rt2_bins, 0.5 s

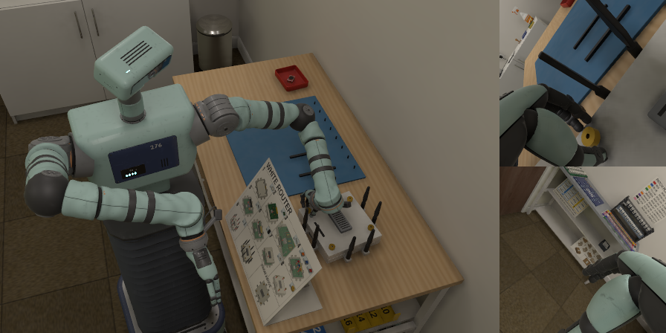R 477 41 348, 0 0 -100, 100 0 0, 81, tips 13 -10 103, 18 89 104, 3 90 105. L 197 499 63, -1 -9 -100, 100 -7 0, 32, tips 13 -18 105, 18 -62 106, 3 -62 105. Base. Camera 1029 -122 1405, -61 28 -74, 40 92 2

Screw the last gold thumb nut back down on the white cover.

0 128 128 128 128 128 128 0 128 128 128 128 128 128 128 128 128 128 128 145 128 128 128 151 128 128 128 128 128 128 128 128 128 128 128 128
